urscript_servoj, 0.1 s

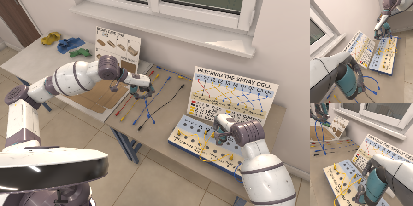R joints 65 50 -33 117 67 -74 20, 665 -172 186, -13 21 -97, 87 50 -1, 20, tips 24 30 133, 25 86 135, 9 54 93. L joints 95 65 -60 122 80 -66 13, 643 205 281, -2 -2 -100, -74 67 0, 0, tips 24 -48 134, 28 -65 136, 9 -56 79. Torso joints 422. Base. Camera 165 -299 1084, 46 43 -78, 54 -83 -14
servoj([1.1304, 0.8711, -0.5684, 2.0443, 1.1710, -1.2895, 0.3550]) # right
rq_move(213) # right
set_thumb([0.024, 0.030, 0.133]) # right
set_index([0.025, 0.086, 0.135]) # right
set_middle([0.009, 0.054, 0.093]) # right
servoj([1.6647, 1.1344, -1.0482, 2.1314, 1.3966, -1.1517, 0.2339]) # left
rq_move(255) # left
set_thumb([0.024, -0.048, 0.134]) # left
set_index([0.028, -0.065, 0.136]) # left
set_middle([0.009, -0.056, 0.079]) # left
set_torso([0.422])
set_base([0.000, 0.000, 0.0000])

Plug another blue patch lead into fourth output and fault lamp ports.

servoj([1.1276, 0.8674, -0.5695, 2.0462, 1.1623, -1.2862, 0.3634]) # right
set_thumb([0.024, 0.031, 0.133]) # right
set_index([0.026, 0.086, 0.135]) # right
servoj([1.7293, 1.0780, -1.0510, 2.1329, 1.4362, -1.2015, 0.3067]) # left
rq_move(254) # left
set_thumb([0.025, -0.052, 0.132]) # left
set_index([0.029, -0.061, 0.133]) # left
set_middle([0.009, -0.056, 0.078]) # left
set_base([0.000, 0.000, -0.0001])
